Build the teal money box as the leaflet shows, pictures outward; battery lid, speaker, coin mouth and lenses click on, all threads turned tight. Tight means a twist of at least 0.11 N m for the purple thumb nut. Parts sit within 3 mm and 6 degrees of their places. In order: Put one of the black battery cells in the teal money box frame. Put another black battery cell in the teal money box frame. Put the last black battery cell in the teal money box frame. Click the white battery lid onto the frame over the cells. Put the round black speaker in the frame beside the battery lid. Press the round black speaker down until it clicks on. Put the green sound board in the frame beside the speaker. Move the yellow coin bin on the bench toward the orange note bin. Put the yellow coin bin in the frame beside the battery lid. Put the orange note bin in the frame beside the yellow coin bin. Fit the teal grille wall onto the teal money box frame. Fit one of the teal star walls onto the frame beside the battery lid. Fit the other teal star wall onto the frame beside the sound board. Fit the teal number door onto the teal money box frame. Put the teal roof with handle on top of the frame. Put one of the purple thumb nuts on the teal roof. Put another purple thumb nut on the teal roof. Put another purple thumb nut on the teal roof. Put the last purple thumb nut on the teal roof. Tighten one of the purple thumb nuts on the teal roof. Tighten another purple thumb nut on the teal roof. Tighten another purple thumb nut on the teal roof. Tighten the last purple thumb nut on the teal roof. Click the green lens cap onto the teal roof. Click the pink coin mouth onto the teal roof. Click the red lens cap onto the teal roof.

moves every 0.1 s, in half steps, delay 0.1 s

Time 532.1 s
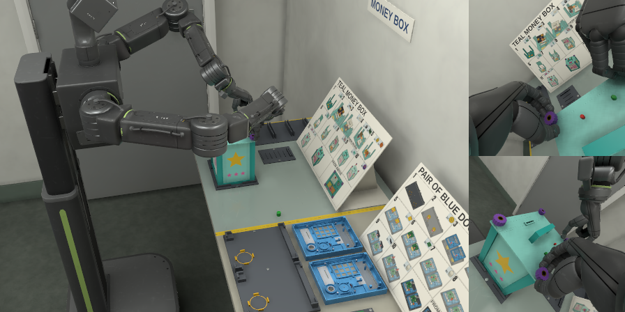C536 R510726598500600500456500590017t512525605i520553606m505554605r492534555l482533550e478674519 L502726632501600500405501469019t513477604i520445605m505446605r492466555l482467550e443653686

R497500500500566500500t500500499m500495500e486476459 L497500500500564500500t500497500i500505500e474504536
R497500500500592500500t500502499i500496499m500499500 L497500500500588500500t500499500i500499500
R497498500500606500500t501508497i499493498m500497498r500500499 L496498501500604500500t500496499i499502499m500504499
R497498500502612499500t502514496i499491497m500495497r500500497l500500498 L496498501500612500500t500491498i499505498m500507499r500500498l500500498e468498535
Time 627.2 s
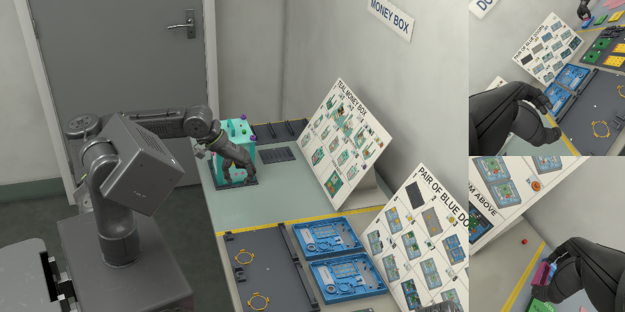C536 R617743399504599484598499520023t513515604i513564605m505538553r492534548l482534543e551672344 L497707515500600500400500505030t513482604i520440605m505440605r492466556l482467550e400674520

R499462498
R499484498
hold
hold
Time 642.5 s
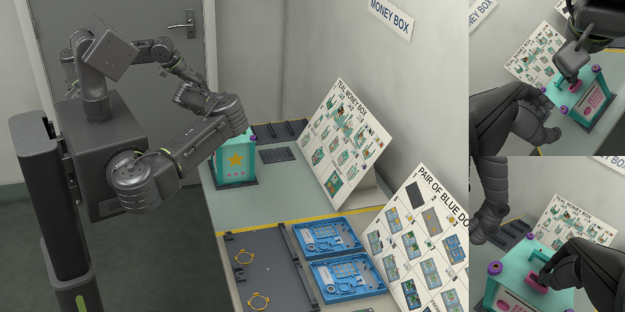C536 R482722609504596528597489522000t512534605i514542605m505536558r492534552l482533547e490663526 L462707628500600500400500503030t513482604i520440605m505440605r492466556l482467550e365673631

hold
Ri501496498
Ri501496499
hold
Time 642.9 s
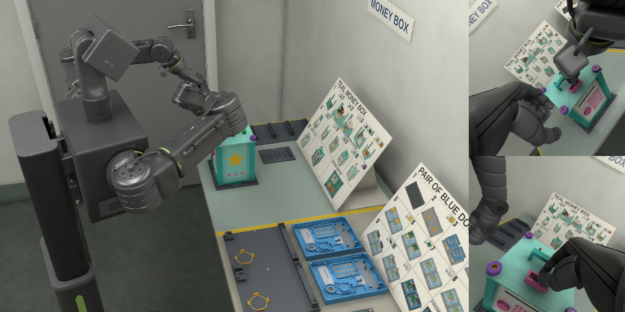C536 R482722609504596528597490521000t512534604i515543605m505536558r492535551l482533546e490663526 L462707628500600500400500503030t513482604i520440605m505440605r492466556l482467550e365673631

hold
R499508498
R499516498
R499522498t501504498
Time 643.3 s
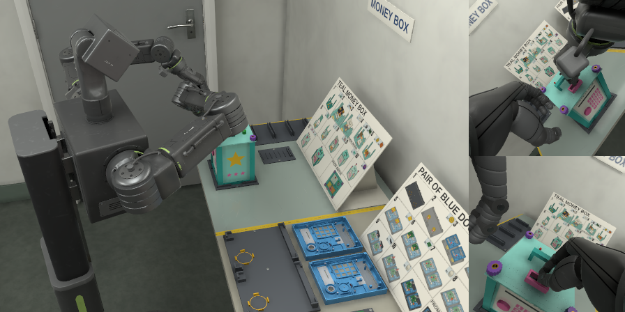C536 R482723609504596528597490521000t512534604i515543605m505536558r492535551l482533546e490664526 L462707628500600500400500503030t513482604i520440605m505440605r492466556l482467550e365673631

R499522498e497526507
R498524497499500498500t501505498i501494497e500528503
R498528497t501509497i502489495m500501499
R499528498t501510497i501487495m500500498r500501498l500501499
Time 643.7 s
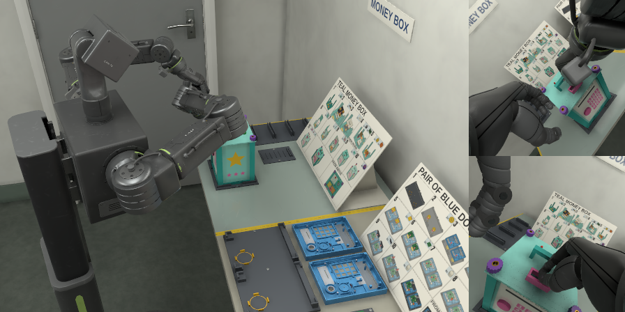C536 R483725609505596528597489521000t513537603i516543605m505537557r492535551l482533546e490666526 L462707627501600500400501503030t513482604i520440605m505440605r492466556l482467550e365674631

Rt501510497i501486494m500500497l500501498
hold
R496526498t502506498i502491496m500501498r500500498
Ri502491497m500501500r500500499
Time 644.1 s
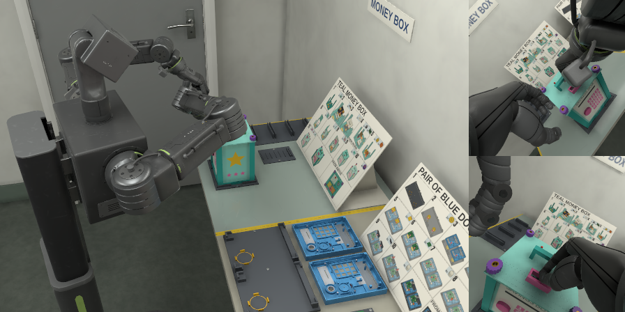C536 R483725609506596529597488521000t511536603i514542605m505537554r492536549l482534544e490667526 L462707628501600500400501503030t513482604i520440605m505440605r492466556l482467550e365674631

Rt503508498i502490496
Rt502507498i501491496m500500501r500500501l500500501
hold
Rm500499501
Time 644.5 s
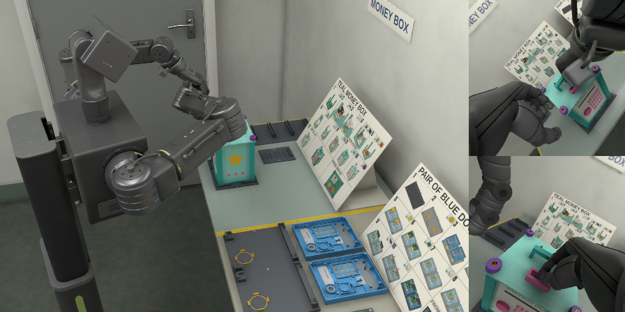C536 R483725609506596529597488521000t512537604i516543605m505537555r492536549l482534545e490667526 L462707627501600500400501503030t513482604i520440605m505440605r492466556l482467550e365674631

R497528500r500499501
Ri499490497m500500501
hold
hold
R497530500497498502500
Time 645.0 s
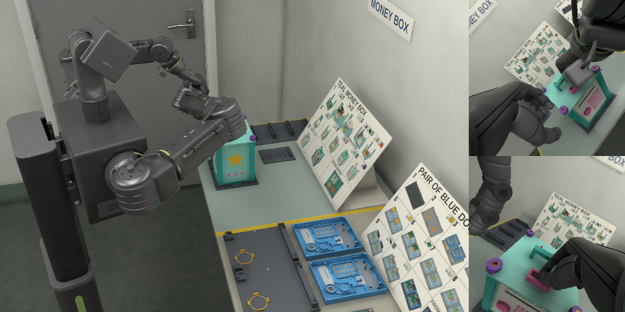C536 R483725609506596529597488521000t511537604i514542605m505537556r492535550l482534545e490667526 L461707628501600500400501503030t513482604i520440605m505440605r492466556l482467550e365674631

R498530497
hold
hold
R498510497
R498490497e496480501
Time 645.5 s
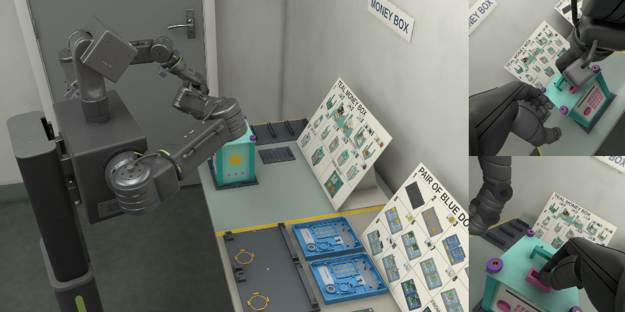C536 R483725609505596529597488521000t511537604i514543605m505537556r492535550l482534545e490667526 L462707627501600500400501503030t513482604i520440605m505440605r492466556l482467550e365674631

R498472497e494470502
R498456497e493460500
R497450495t503508497e493462500
R497454495t503510497i502489496m500500499r500501499e495466496
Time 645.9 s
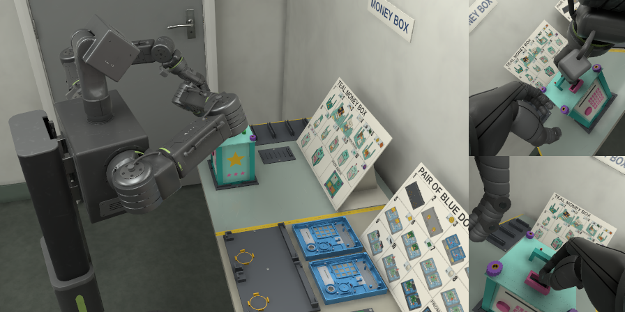C536 R483720610505596527597489521000t511536604i514543605m505537556r492535550l482534545e490661525 L462707628500600500400500503030t513482604i520440605m505440605r492466556l482467550e365674631

R498464497t503511496i502488495l501500499e493474500
R499472498t503512496i502487495m500500498r500501498
R500482497m500500498l500501498
hold
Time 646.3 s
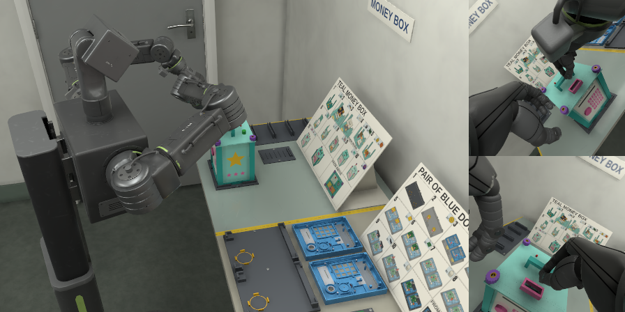C536 R482714609505596527597489522000t510536604i516541605m505537555r492536549l482534544e489657525 L462707628500600500400501503030t513482604i520440605m505440605r492466556l482467550e365674631

R499496496t502500500i496501500l500501500
Rt503497502i496505502m500500503r500499503l501499503
Rm500499506r500499505l501498504
Rt504498501i499503501m500499506r500498505l500498505
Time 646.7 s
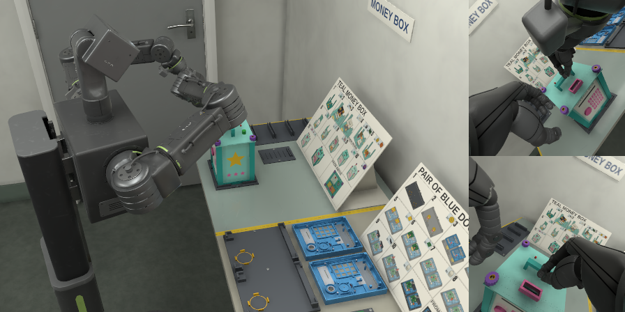C536 R482714609505596527597489521000t508538604i515540605m505537555r492535549l482535545e489657525 L462707628500600500400500503030t513482604i520440605m505440605r492466556l482467550e365674631

Rt504502499i500499500m500500504l500499503
Ri501499500r500500501
B499494500
Rt504499500i500501500 B498483500
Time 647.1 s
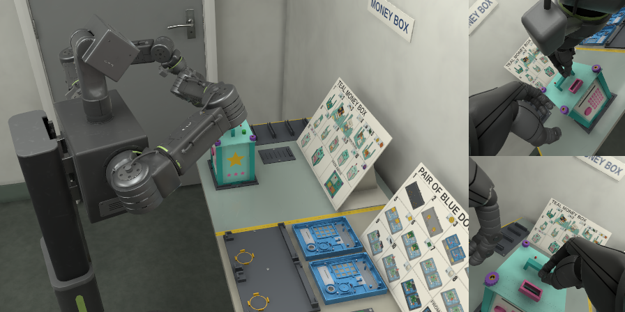C536 R482714609505596527597489522000t507538603i516540605m505537560r492534553l482533548e489657524 L462707628501600500400501503030t513482604i520440605m505440605r492466556l482467550e365674631

B497471501
Rt504498501i500503501r500500501 B496460501
R502496489m500500501l500500501 B495451501
Rt504500500i501504501 B495444501
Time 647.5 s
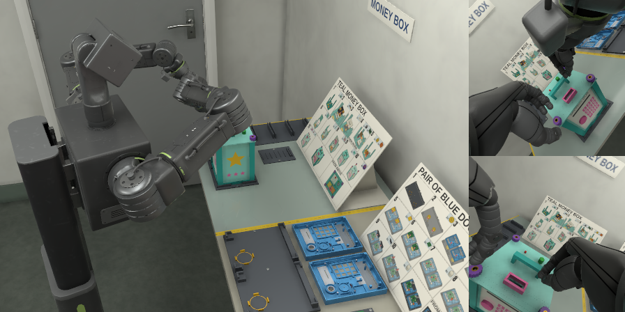C536 R487714596505596527597489522000t507537603i516539604m505537560r492534554l482533548e496657509 L467707615501600500400501503030t513482604i520440605m505440605r492466556l482467550e371673616

Ri500502501 B494439501
Rt503500500i500501500 B494436501
B494435501
Rt503502500i501499500m500500499r500500499l500500499 B494436501
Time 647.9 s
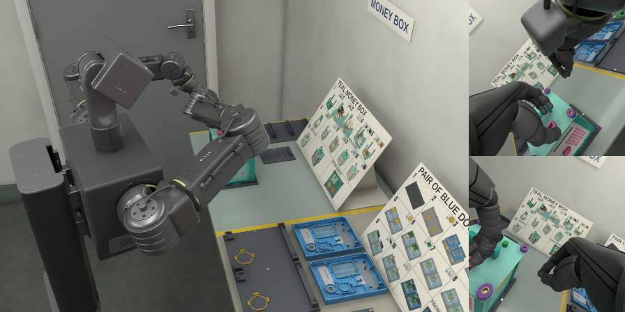C536 R497714571504596527597489522000t508537603i516540604m505537561r492534554l482533549e505657484 L476707590501600500400501503030t513482604i520440605m505440605r492466556l482467550e380673590

Rm500500498r500500498l500500498 B494440501
Rm500500497 B494446501
Rr500500498l501500498 B495455500
Rt503500500i500501500 B496464500
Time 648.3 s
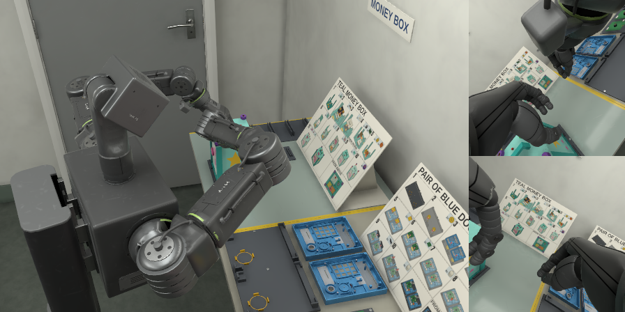C536 R506714548504596528597489522000t508538603i517539605m505537559r492534552l482533548e513657462 L485707566500600500400500502030t513482604i520440605m505440605r492466556l482467550e388674567

B498475500
Rr499500500 B499487501
Rt502501500i500499500 B502493500
Ri500499500 B509486500
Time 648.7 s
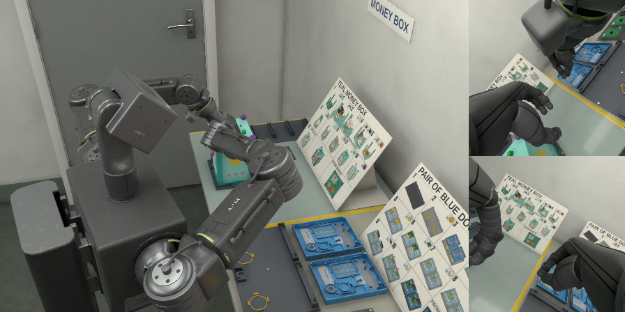C536 R509714539504596528597489522000t508538602i517540605m505537558r492534551l482533547e517657455 L489707557500600500400500502030t513482604i520440605m505440605r492466556l482467550e392674560

Rm500500499l500501500 B518473500
Rr500501499 B524464500
Rt502500500i499501500 B526462500
Rt502499500m500500501r500500501 B522467500
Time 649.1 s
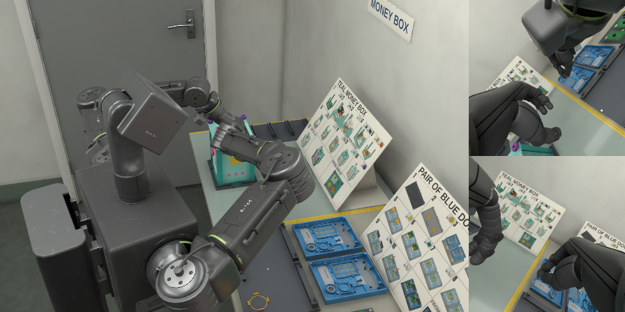C536 R522714532504596527597489522000t508538603i517540605m505537557r491535551l482534547e532657447 L501707551501600500400501502030t513482604i520440605m505440605r492466556l482467550e407673553

Rt502498500i500502501m500500502l500499501 B514478500
R481498508i500503501r500499502l500499502
Rt503501500m500500502
Ri501501500m500500501
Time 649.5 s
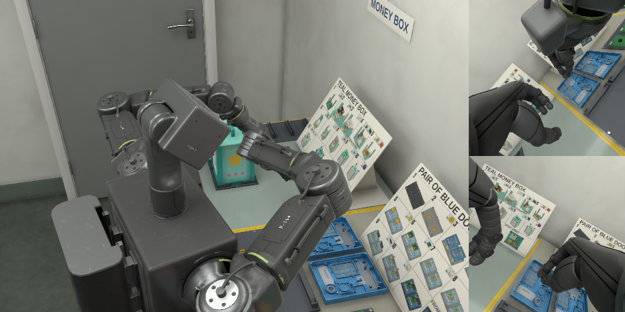C536 R530714527504596528597490522000t508537602i517539604m505537559r491534553l482533548e537657444 L509707546500600500400500502030t513482604i520440605m505440605r492466556l482467550e411674549

Rm500500499l501500499
Ri500502501m500500499r500500499
Ri500503501
Rm500500501r500501500
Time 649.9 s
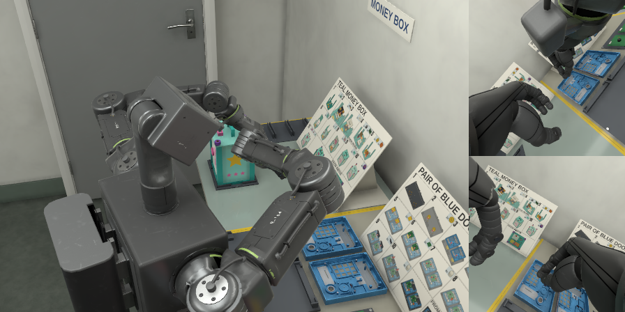C536 R530714528504596527597489522000t508537603i517539604m505537559r491534553l482533547e537657444 L509707547500600500400500503030t513482604i520440605m505440605r492466556l482467550e412673550

Rt502500500r500500501l500500501
hold
hold
hold
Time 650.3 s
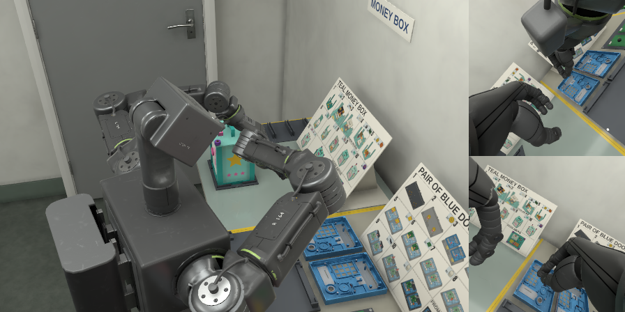C536 R529714528504596527597489522000t508537602i517539604m505537560r492534553l482533548e537657444 L508707547501600500400501502030t513482604i520440605m505440605r492466556l482467550e411674549

hold
hold
Rr500500499l500500499
hold
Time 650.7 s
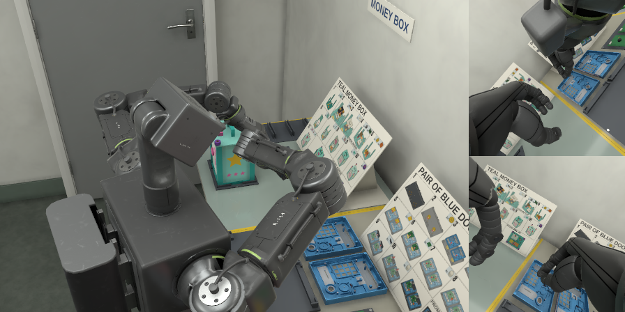C536 R529714528504596527597489522000t508537602i517539604m505537560r492534553l482533548e537657444 L509707547500600500400500502030t513482604i520440605m505440605r492466556l482467550e411674549

Rm500500499
hold
hold
hold
hold
hold
Rt502501500
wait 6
R517498479t502500500i501501500
R538498456497500500500t502495501i501505502m500500501r500500501l501500501
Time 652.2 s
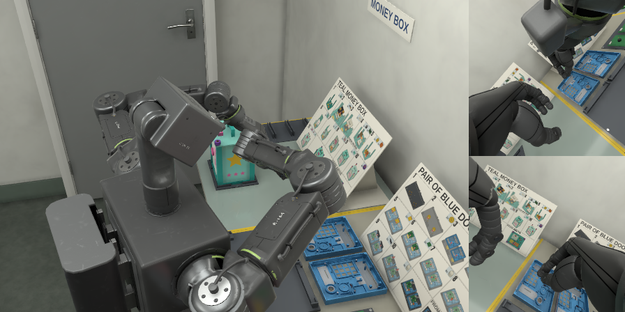C536 R530714528504596527597489522000t508537602i517539605m505537559r492534552l482533547e537657443 L509707547501600500400501502030t513482604i520440605m505440605r492466556l482467550e411674549

R564498431496500501500t502486501i500514502m500500503r500500502e556484444
R580498415494502502500t502482501i499521502e566486427
R590498405494502502500i498518501r500500502l500500502e575496411
R592500401493502500500t501492500i498510499m500500501e571502406
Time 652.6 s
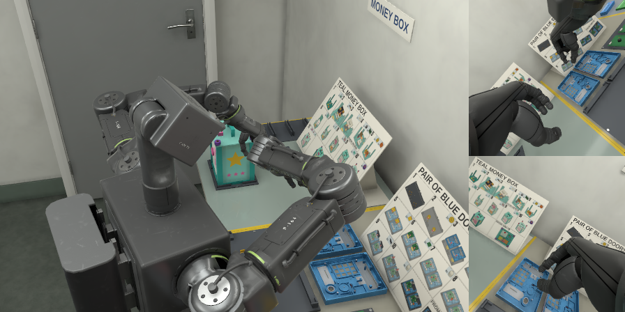C536 R542714515504597525597490522011t510522604i517555607m505537562r492534554l482533549e548655432 L509707547501600500400501503030t513482604i520440605m505440605r492466556l482467550e411674549

R594500400493502500500t501498500i498504499e563498402
R594500400491502501500e555494401
R594498400t501501501i498499500e547492399
R594498400494500502500i498499500e542496395
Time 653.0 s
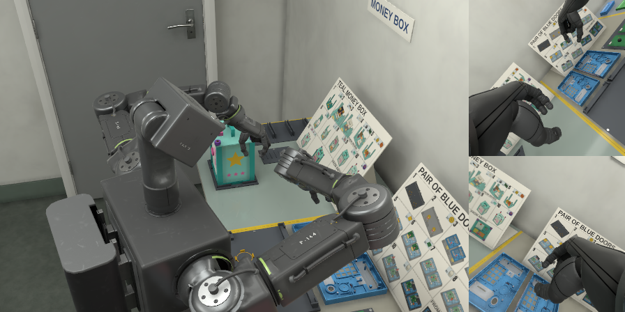C536 R558714499503598521597492522015t511520604i515559606m505537562r492534555l482533550e558654415 L509707547501600500400501502030t513482604i520440605m505440605r492466556l482467550e411674549

R594498400493500500500i498499499e534496395
R594498400491500501500t502501500i499499499e527498398
R594498400491502501500t501501500e521502397
R594500400e513500400
